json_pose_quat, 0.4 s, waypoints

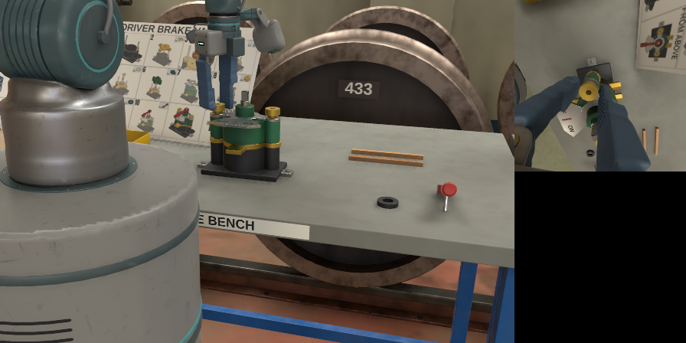R 489 -161 989, 0 0 -100, 75 -66 0, 34. Camera -670 -273 1251, 94 3 -33, 4 -100 1
{"arm": {"position": [0.489, -0.161, 0.989], "rotation": [0.001, -0.912, -0.410, 0.002], "gripper": 0.034}}

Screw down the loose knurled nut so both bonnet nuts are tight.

{"arm": {"position": [0.493, -0.145, 0.989], "rotation": [-0.001, -0.613, -0.790, -0.001]}}
